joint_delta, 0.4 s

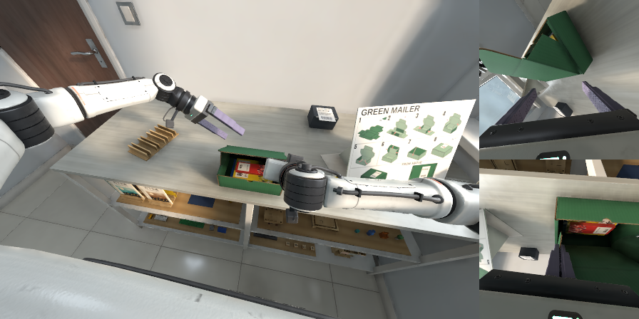R joints 72 27 -92 124 21 -95 98, 502 -62 911, 76 1 -65, 4 100 7, 2. L joints 87 43 -99 68 141 -57 -19, 594 133 931, 11 -75 -65, 46 62 -64, 118. Torso joints 349. Base. Head 11 49. Camera 147 15 1315, 64 13 -75, 19 -98 0

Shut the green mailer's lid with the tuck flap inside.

R500502500501499503500498 L423378573383471479485500 B500500500
